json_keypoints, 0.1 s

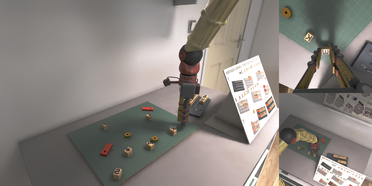R 554 -241 51, 0 0 -100, 50 -87 0, 23. Base. Camera 307 345 445, 59 -70 -40, -77 -64 -1
{"arm": {"points": [554.3, -240.9, 170.6, 543.3, -222.7, 50.5, 565.0, -260.3, 50.7]}, "base": [0.0, 0.0, 0.000]}

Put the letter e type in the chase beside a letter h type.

{"arm": {"points": [556.2, -249.5, 190.8, 545.3, -233.2, 70.7, 566.7, -266.7, 70.8]}, "base": [0.2, 0.1, 0.000]}
